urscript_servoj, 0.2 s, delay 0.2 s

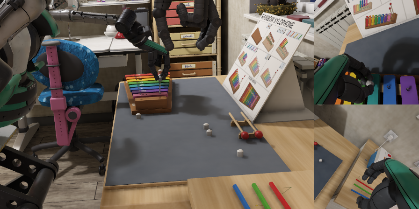R joints 126 71 -64 118 86 -97 46, 505 -261 299, 0 0 -100, 100 0 0, 36, tips 15 21 124, 24 73 125, 6 72 125, -10 40 66, -21 39 60. L joints 79 104 -60 128 62 -65 64, 486 434 80, 0 0 -100, -87 -49 0, 5, tips 15 -37 124, 24 -58 126, 6 -57 125, -10 -43 56, -22 -42 51. Torso joints 86. Camera 434 -939 403, 3 96 -29, 100 -4 -5
servoj([2.1965, 1.2320, -1.1242, 2.0596, 1.4984, -1.7011, 0.7946]) # right
rq_move(159) # right
set_thumb([0.015, 0.021, 0.124]) # right
set_index([0.024, 0.073, 0.125]) # right
set_middle([0.006, 0.072, 0.125]) # right
set_ring([-0.010, 0.040, 0.066]) # right
set_little([-0.021, 0.039, 0.060]) # right
servoj([1.3750, 1.8157, -1.0471, 2.2334, 1.0812, -1.1353, 1.1218]) # left
rq_move(241) # left
set_thumb([0.015, -0.037, 0.124]) # left
set_index([0.024, -0.058, 0.126]) # left
set_middle([0.006, -0.057, 0.125]) # left
set_ring([-0.010, -0.043, 0.056]) # left
set_little([-0.022, -0.042, 0.051]) # left
set_torso([0.086])

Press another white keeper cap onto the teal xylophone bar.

set_thumb([0.015, 0.022, 0.124]) # right
set_index([0.024, 0.072, 0.125]) # right
set_little([-0.021, 0.040, 0.060]) # right
servoj([1.3633, 1.8160, -1.0617, 2.2361, 1.0611, -1.1157, 1.1370]) # left
rq_move(255) # left
set_thumb([0.016, -0.049, 0.120]) # left
set_index([0.022, -0.052, 0.123]) # left
set_middle([0.006, -0.052, 0.123]) # left
set_ring([-0.011, -0.042, 0.056]) # left
set_little([-0.021, -0.041, 0.052]) # left
